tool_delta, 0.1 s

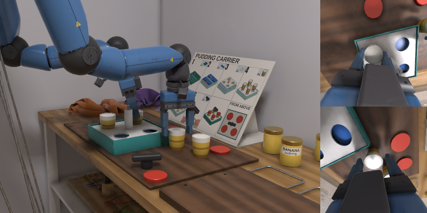R 52 326 1084, 0 100 0, 96 0 29, 68. L -86 305 1225, 24 97 4, 15 0 -99, 51. Base. Camera 393, 0 23 97, 100 0 0

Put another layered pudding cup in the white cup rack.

R500500501500500500479 L500501501500500500515 B500500500
